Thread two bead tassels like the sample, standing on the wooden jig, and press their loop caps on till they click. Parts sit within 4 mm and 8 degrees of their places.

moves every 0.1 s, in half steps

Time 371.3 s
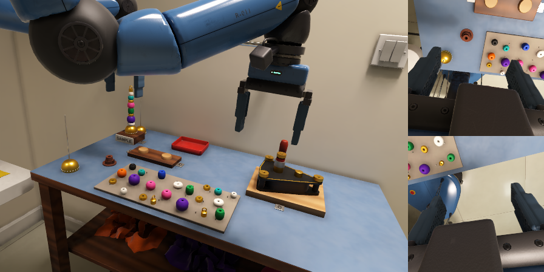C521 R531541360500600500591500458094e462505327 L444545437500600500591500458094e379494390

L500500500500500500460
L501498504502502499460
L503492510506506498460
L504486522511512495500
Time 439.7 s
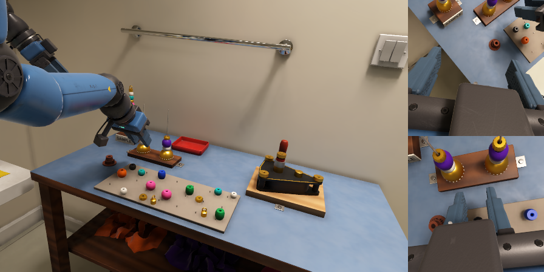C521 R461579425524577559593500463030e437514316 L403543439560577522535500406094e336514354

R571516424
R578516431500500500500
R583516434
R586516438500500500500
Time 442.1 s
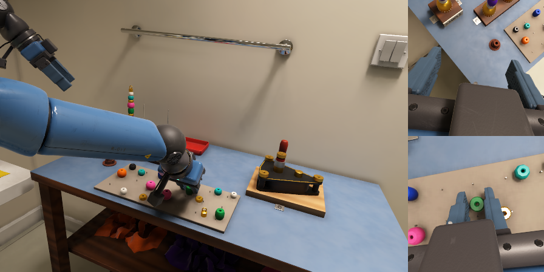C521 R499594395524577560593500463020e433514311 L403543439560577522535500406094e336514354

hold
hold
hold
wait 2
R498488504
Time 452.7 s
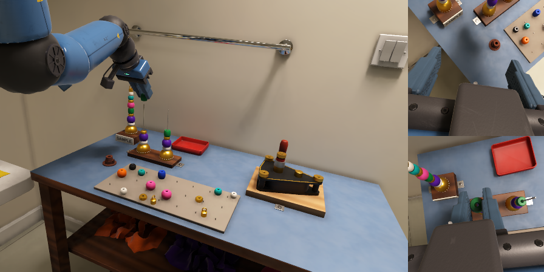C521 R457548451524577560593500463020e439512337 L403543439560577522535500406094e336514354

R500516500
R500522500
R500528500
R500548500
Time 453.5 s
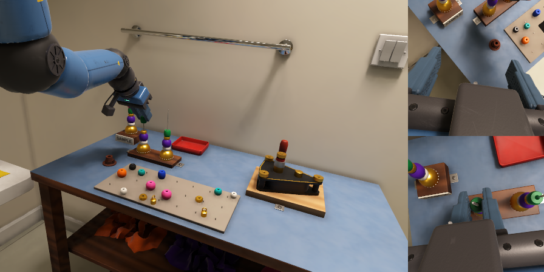C521 R456568451524577560593500463020e439512337 L403543439560577522535500406094e336514354

R502534499
R500516500
R499506498502500499512
hold
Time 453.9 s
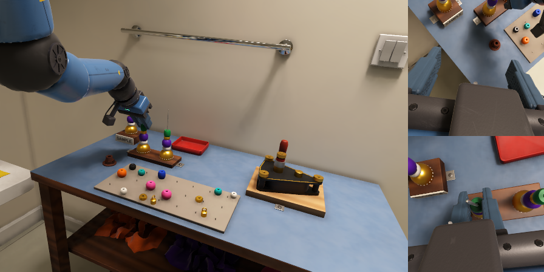C521 R457573451524576560593500463020e439512338 L403543439560577522535500406094e336514354

hold
hold
hold
hold
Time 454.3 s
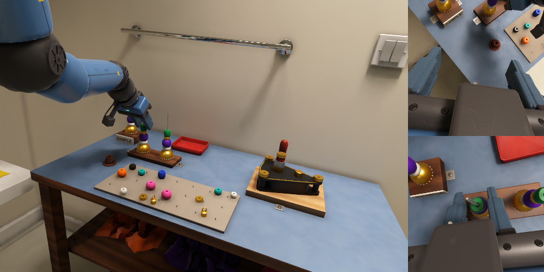C521 R456574451524576560593500463032e439512337 L403543439560577522535500406094e336514354

hold
hold
R496498488
R489500471
R483502443
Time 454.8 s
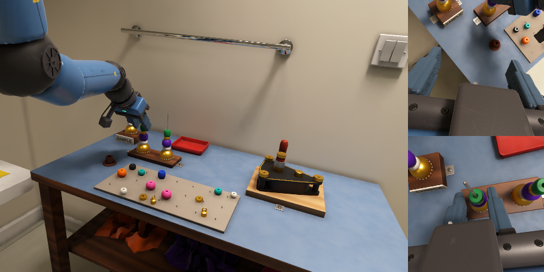C521 R455574447524576560593500463032e438512334 L403543439560577522535500406094e336514354

R481502420
R487508403
R497514398500500500504
R515518398
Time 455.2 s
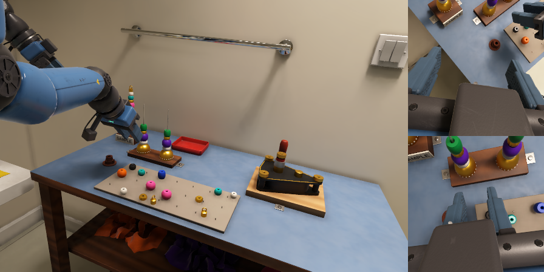C521 R453576425524576560593500463032e437514314 L403543439560577522535500406094e337514354

R531524403
R547528411
R556530420
R561532428
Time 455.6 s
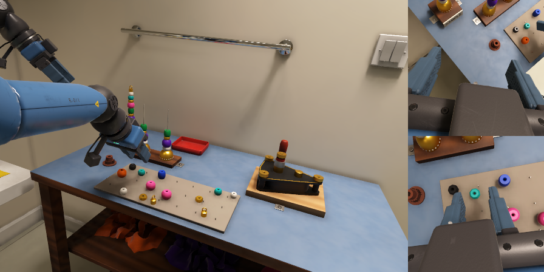C521 R464582406524576560593500463036e434512297 L403543439560577522535500406094e336514354

R561530438
R545522457
R528512474
R513506488
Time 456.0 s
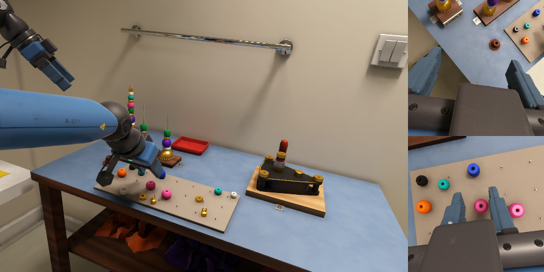C521 R473586397524576560593500463036e428511295 L403543439560577522535500406094e336514354

R505502496
hold
hold
hold
R500514500
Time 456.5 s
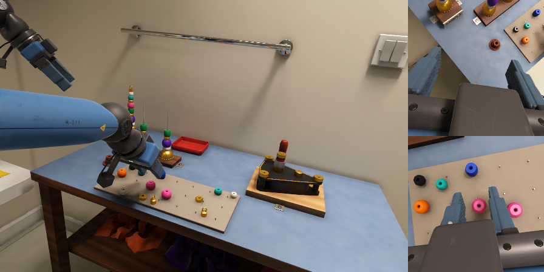C521 R473587397524576560593500463036e428511295 L403543439560577522535500406094e336514354

R500528500
R500534500498500501500
R500532500
R500520500
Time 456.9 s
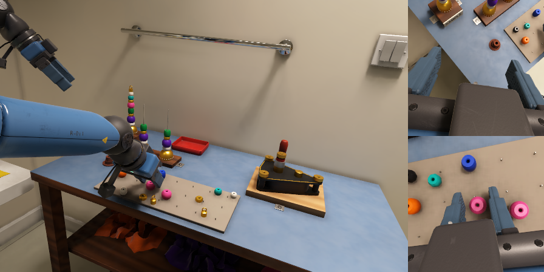C521 R473594397524577560593500463036e429512297 L403543439560577522535500406094e336514354

R500508500
R499502498
hold
R499500498500500500464
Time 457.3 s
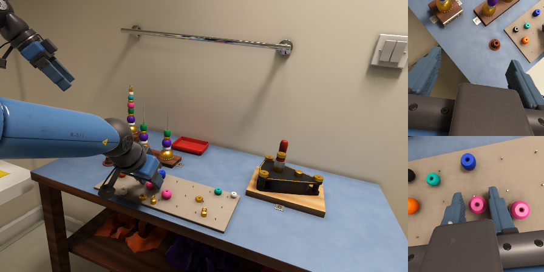C521 R473594397524577560593500463036e429512298 L403543439560577522535500406094e336514354

R500500500
hold
hold
hold
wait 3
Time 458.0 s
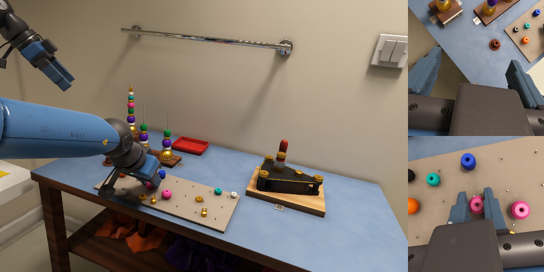C521 R473594397524577560593500463023e429512298 L403543439560577522535500406094e336514354

R500488510
R501474522
R504452539
R506434555
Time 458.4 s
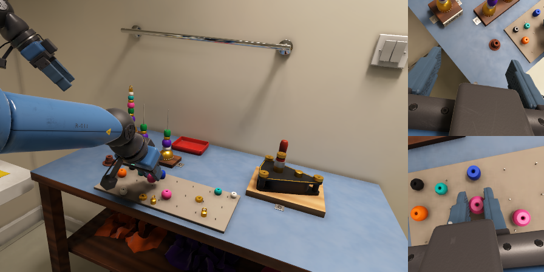C521 R473588402524577560593500463023e430513299 L403543439560577522535500406094e336514354

R505422565
R508418569
R507416571
R507416571
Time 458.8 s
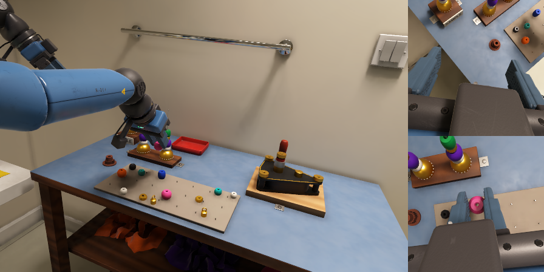C521 R475571417524577559593500463023e435514307 L403543439560577522535500406094e336514354

R506418572
R507420574
R508428576
R507440571
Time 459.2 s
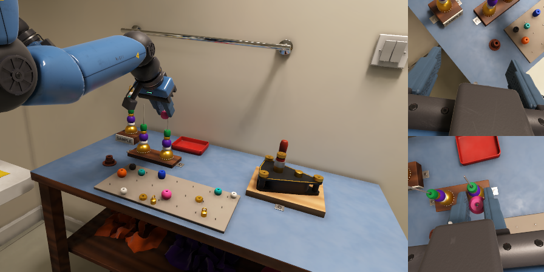C521 R476553433524577560593500463023e439514322 L403543439560577523535500406094e336514354

R506460555
R503480538
R500492517
R500498503
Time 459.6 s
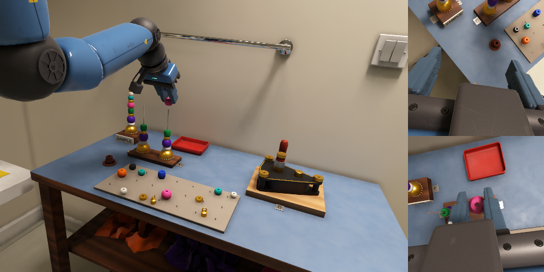C521 R477548443524577559593500463023e442513331 L403543439560577522535500406094e336514354

hold
hold
R500510500
R500518500
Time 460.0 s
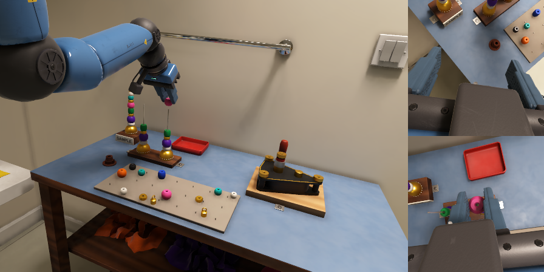C521 R477548442524577560593500463023e442513331 L403543439560577522535500406094e336514354

R502526499
R502536499
R499558498
R499574498
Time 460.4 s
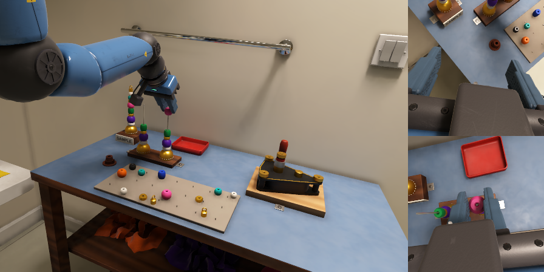C521 R477557442524577559593500463023e442513331 L403543439560577522535500406094e336514354

R500564500
R500542500
R500522500
R500508500500500500512
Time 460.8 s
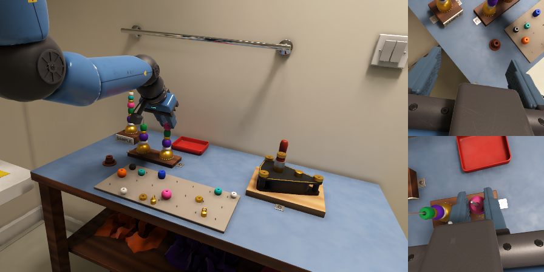C521 R477568442524577560593500463023e442513331 L403543439560577522535500406094e336514354

hold
hold
hold
hold
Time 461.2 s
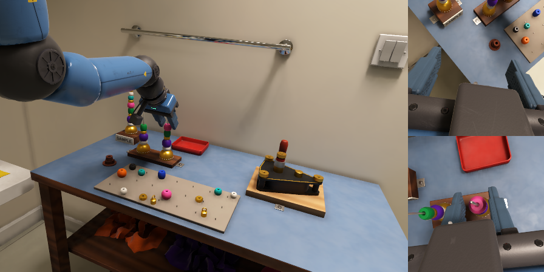C521 R477568442524577560593500463035e442513331 L403543439560577522535500406094e336514354

hold
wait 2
R495500486
R489500471
R481502447
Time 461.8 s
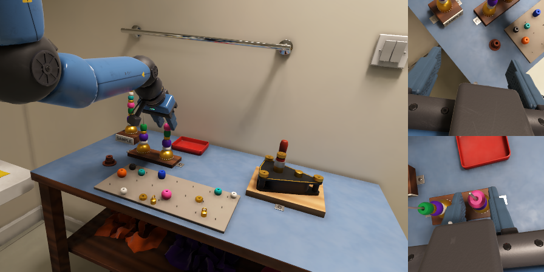C521 R476568439524577559593500463035e441514328 L403543439560577522535500406094e336514354

R477504425
R482512407502502499500
R489518399502504499500
R500526398500504500500
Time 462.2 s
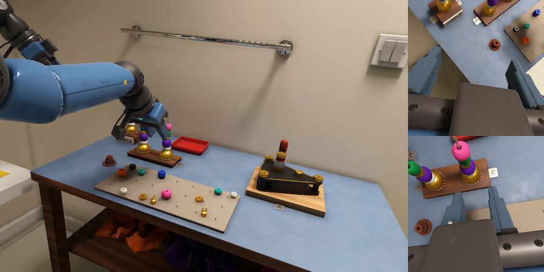C521 R472571420525576559592500462035e436514309 L403543439560577522535500406094e337514354

R514532403500506500500
R526540410500508500500
R535544415500508500500
R541544423500506500500
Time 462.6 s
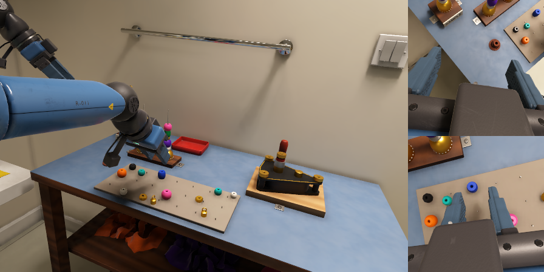C521 R477579400527576558590500457035e428512296 L403543439560577522535500406094e336514354

R542542435500506500500
R533532454500506500500
R519520471
R508508487499502498500
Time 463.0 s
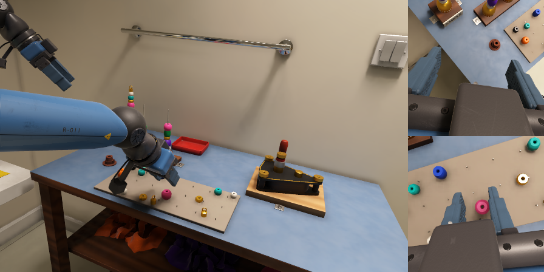C521 R484586389529576558589501454035e422511296 L403543439560577522535500406094e336514354

R502502496
hold
hold
R500514500
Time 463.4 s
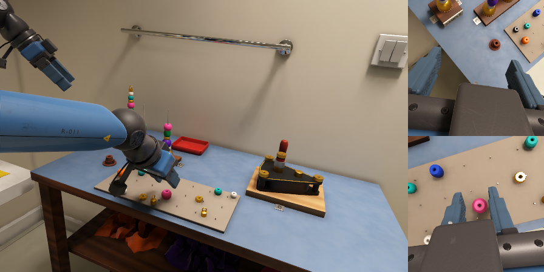C521 R484586388530576557589500454035e422511296 L403543439560577522535500406094e336514354

R502528499
R502534499
R501530502
R501520502
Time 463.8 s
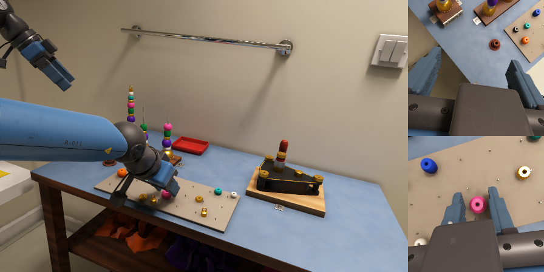C521 R485593388530576557589500454035e424512298 L403543439560577522535500406094e336514354

R500508500
R499502498
hold
R499500498500500500465
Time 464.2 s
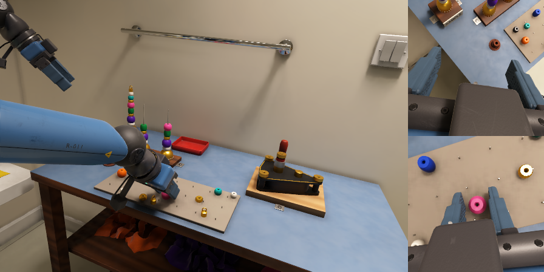C521 R485594388530576557589500454035e424512299 L403543439560577522535500406094e336514354

R500500500
hold
hold
hold
hold
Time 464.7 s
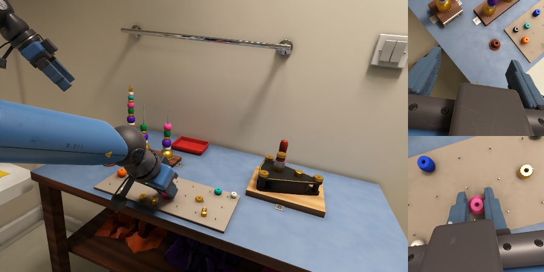C521 R485594388530576557589500454024e424512299 L403543439560577522535500406094e336514354

hold
hold
R496488505
R493474515
R485460533500498500500
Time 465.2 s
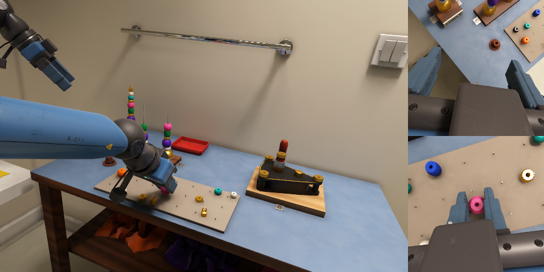C521 R484591391530576557589500454024e425512298 L403543439560577522535500406094e336514354

R476448552
R469440567500496500500
R468438575501494502500
R466440579
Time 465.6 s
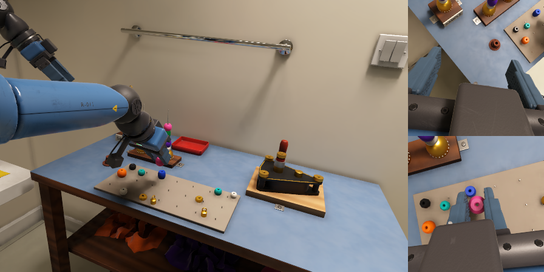C521 R477578406528576558590500456024e430513299 L403543439560577522535500406094e336514354

R465440578500496500500
R465440578500494500500
R465442578
R465442578500496500500
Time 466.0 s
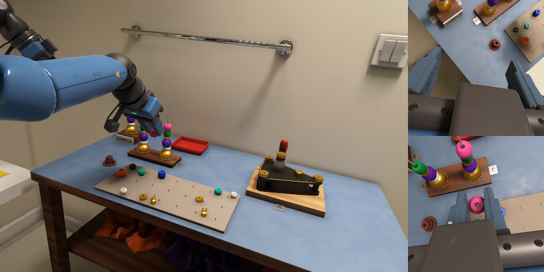C521 R469564423527576559591500459024e436514309 L403543439560577522535500406094e336514354

R465442578498494501500
R464444580
R464448580500496500500
R465452578
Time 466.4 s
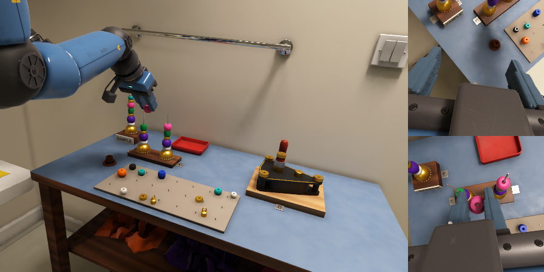C521 R461552441525577559592500462024e438514325 L403543439560577522535500406094e336514354

R469460570501496502500
R476476552
R485488533
R493494515
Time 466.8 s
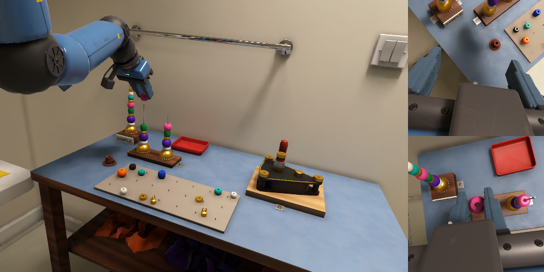C521 R457548451523577560593500463024e439512336 L403543439560577522535500406094e336514354

hold
hold
hold
hold
R500510500
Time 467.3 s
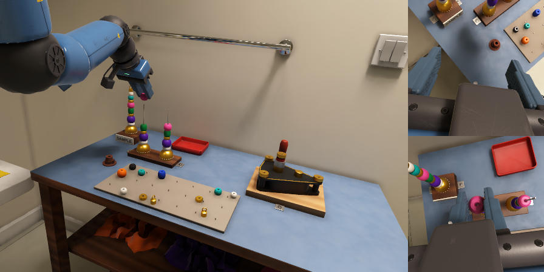C521 R457548451523577560593501463024e439512337 L403543439560577522535500406094e336514354

R500520500
R499526498
R499536498
R500558500
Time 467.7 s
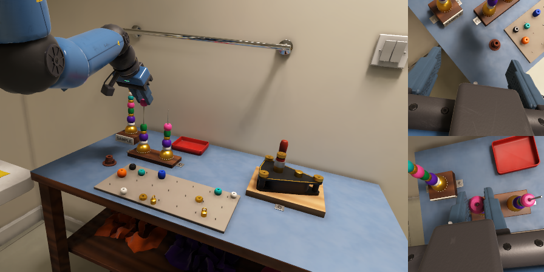C521 R457554451523577560593501463024e439512336 L403543439560577522535500406094e336514354

R500574500
R500564500
R500542500
R499522498
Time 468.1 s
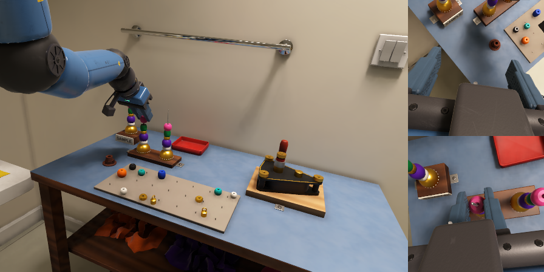C521 R457567451523577560593501463024e439512337 L403543439560577522535500406094e336514354

R500508497499500498512
hold
hold
hold
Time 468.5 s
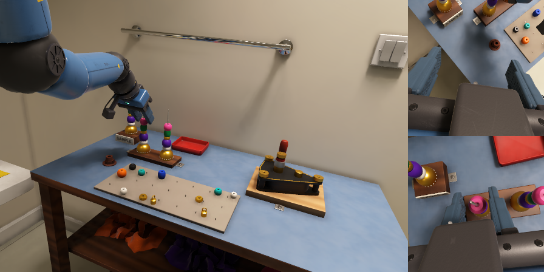C521 R457568451524577560593500463036e439512337 L403543439560577522535500406094e336514354

hold
hold
R495500489
R490500473
R484500447
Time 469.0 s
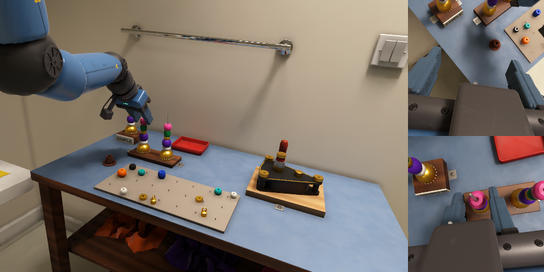C521 R456569448524577559593500463036e438513334 L403543439560577522535500406094e336514354

R481502427
R490506411
R501510403501500502494
R522514405
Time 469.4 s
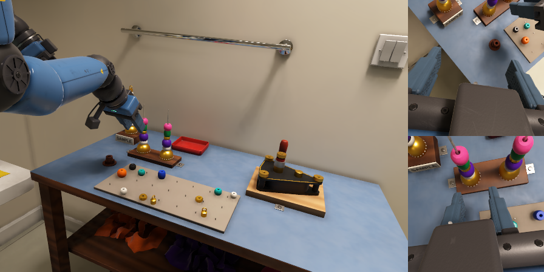C521 R453570429523577560593500463036e437514315 L403543439560577522535500406094e336514354

R541520413
R558524423
R571526434
R578526443
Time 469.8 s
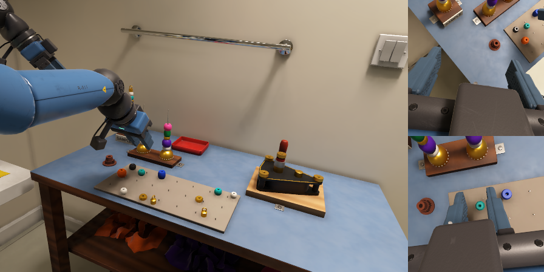C521 R466575412523577560593501463030e434513301 L403543439560577522535500406094e336514354

R581526448
R584526449
R585526450
R586526452
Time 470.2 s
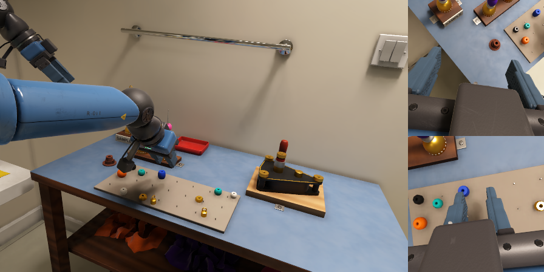C521 R484581401523577560593501463030e428513301 L403543439560577522535500406094e336514354

R585526453
R579526455
R571522458
R552516470499500498500
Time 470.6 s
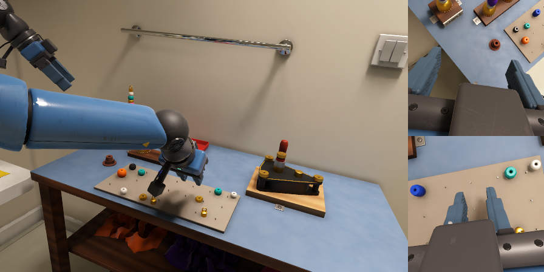C521 R501586391523576560593501463030e429514309 L403543439560577522535500406094e336514354

R531510482
R513504491
R503500498
hold
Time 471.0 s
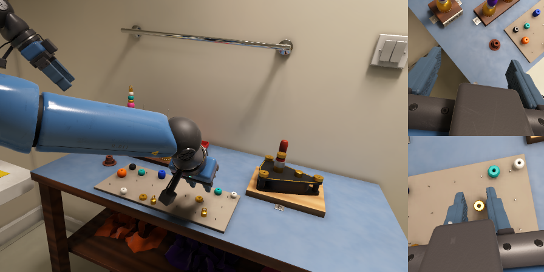C521 R506587388523576560593500463030e430514311 L403543439560577522535500406094e336514354

hold
R500514500
R500528500
R500534500
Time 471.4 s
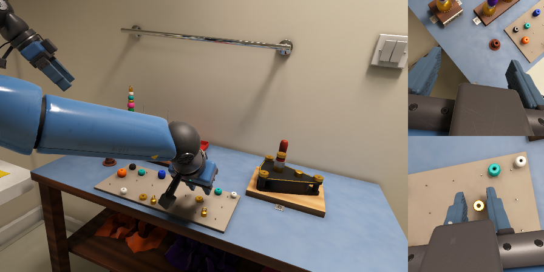C521 R505591388523576560593500463030e431514311 L403543439560577522535500406094e336514354

R500532500
R498520501
R500508500
hold
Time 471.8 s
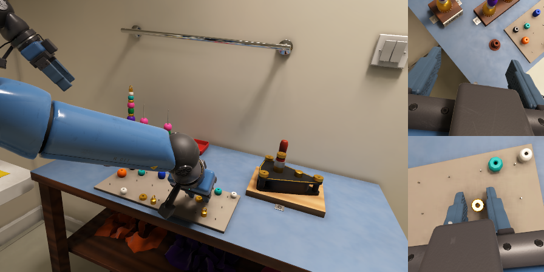C521 R505595388523577560593500463030e433514313 L403543439560577522535500406094e336514354

hold
R500500500500500500470
hold
hold
hold
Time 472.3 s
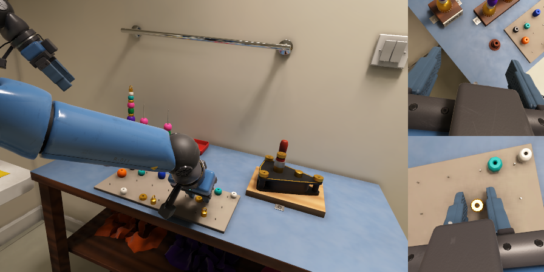C521 R506596388524576560593500463023e433514313 L403543439560577522535500406094e336514354

hold
R497498500
hold
hold
R500498500
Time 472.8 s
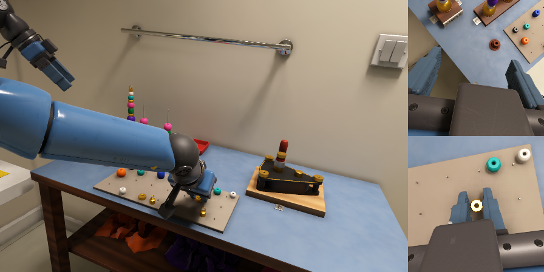C521 R505595388524577560593500463021e433514313 L403543439560577522535500406094e336514354

hold
hold
hold
hold
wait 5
